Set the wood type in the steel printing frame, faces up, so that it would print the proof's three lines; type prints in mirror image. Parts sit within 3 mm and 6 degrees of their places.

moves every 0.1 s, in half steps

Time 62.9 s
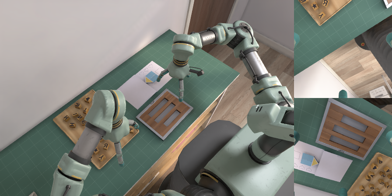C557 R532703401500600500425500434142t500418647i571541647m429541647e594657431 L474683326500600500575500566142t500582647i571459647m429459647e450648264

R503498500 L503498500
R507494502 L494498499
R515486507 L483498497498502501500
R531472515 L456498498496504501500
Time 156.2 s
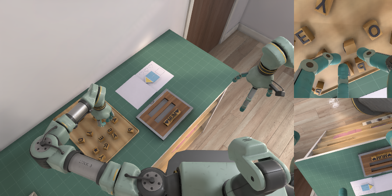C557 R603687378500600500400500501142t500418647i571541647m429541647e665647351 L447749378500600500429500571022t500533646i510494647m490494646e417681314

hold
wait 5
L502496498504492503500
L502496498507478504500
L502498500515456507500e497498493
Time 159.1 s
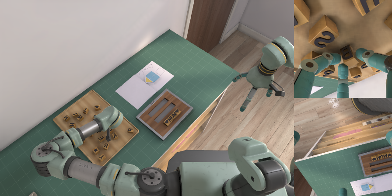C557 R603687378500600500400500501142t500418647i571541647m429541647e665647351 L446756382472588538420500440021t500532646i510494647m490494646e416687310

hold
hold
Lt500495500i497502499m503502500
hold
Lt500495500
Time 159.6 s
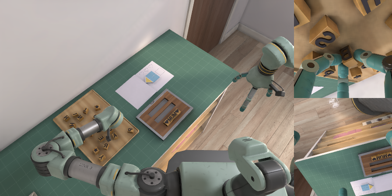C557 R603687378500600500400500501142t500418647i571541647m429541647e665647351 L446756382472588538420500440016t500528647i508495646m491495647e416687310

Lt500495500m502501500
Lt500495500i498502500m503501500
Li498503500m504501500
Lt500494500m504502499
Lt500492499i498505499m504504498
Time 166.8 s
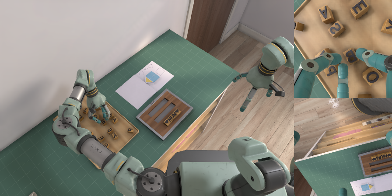C557 R603687378500600500400500501142t500418647i571541647m429541647e665647351 L446751383525591466419500441021t500532647i510494647m490494647e427685334

L509488494534498523500
L509488494534498523500
L510488492532500523500
L510488492532500523500
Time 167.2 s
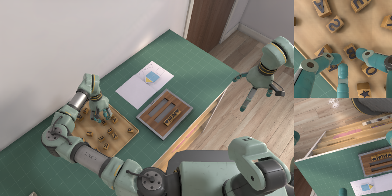C557 R603687378500600500400500501142t500418647i571541647m429541647e665647351 L447749383511598485420500440021t500532647i510494647m490494647e422684324

L510490492532500523500
L508490493525500517500
L505494495
hold
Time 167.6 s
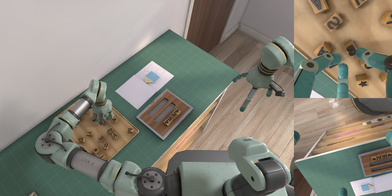C557 R603687378500600500400500501142t500418647i571541647m429541647e665647351 L447748383500600500420500440021t500532647i510494647m490494647e419684318

hold
hold
hold
L502496498
L502496500
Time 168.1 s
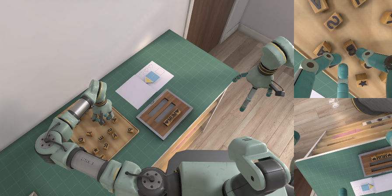C557 R603687378500600500400500501142t500418647i571541647m429541647e665647351 L447748383500600500420500440021t500532647i510494647m490494647e419684318

hold
hold
hold
L501498496500510500500
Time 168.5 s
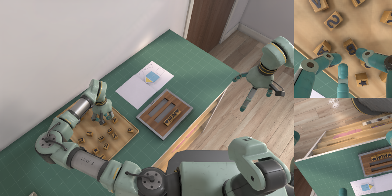C557 R603687378500600500400500501142t500418647i571541647m429541647e665647351 L447748383500600500420500440021t500532647i510494647m490494647e419684319

L501498494500524500500
L500498492500548500500
L500498490500570500500
L499500485500596502500
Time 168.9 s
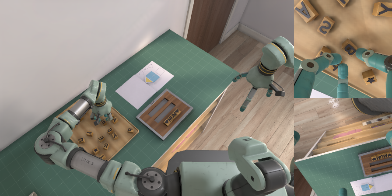C557 R603687378500600500400500501142t500418647i571541647m429541647e665647351 L447749382500600500406500467021t500532647i510494647m490494647e419683318

L499500484500614502500
L498500481502624500500
L498500481500624500500
L497500483500614500500
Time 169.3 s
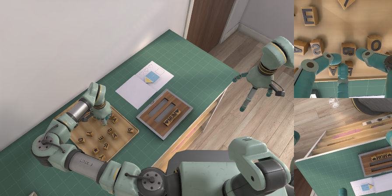C557 R603687378500600500400500501142t500418647i571541647m429541647e665647351 L446749379500600500407500537021t500532647i510494647m490494647e418682316

L501500486500600500500
L500500490500578500500
L500498490500558500500
L501498494500536500500e500490502
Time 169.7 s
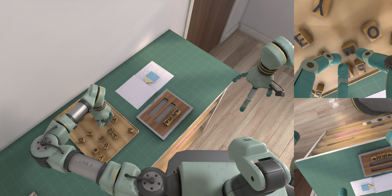C557 R603687378500600500400500501142t500418647i571541647m429541647e665647351 L446750378500600500433500575021t500532647i510494647m490494647e417681314

L501496496500520500500
hold
hold
hold
Lt500507500
